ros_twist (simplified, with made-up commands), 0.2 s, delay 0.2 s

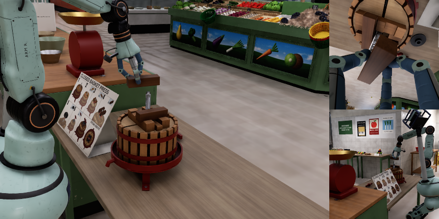R 332 85 378, 31 -4 -95, 15 99 1, 23, tips 0 -34 147, 9 10 141, -6 10 142. Base. Camera -83 -974 701, 42 83 -37, 90 -44 4

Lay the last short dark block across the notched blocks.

twist: {linear: {x: 0.002, y: 0.003, z: -0.173}, angular: {x: -0.03, y: 0.03, z: 0.16}}
gripper: {position: 0.008}
thumb: {thumb_x: 0.000, thumb_y: 0.000, thumb_z: 0.000}
index: {index_x: 0.000, index_y: 0.000, index_z: 0.000}
middle: {middle_x: 0.000, middle_y: 0.000, middle_z: 0.000}
cmd_vel: {linear: {x: 0.000, y: 0.000}, angular: {z: 0.00}}
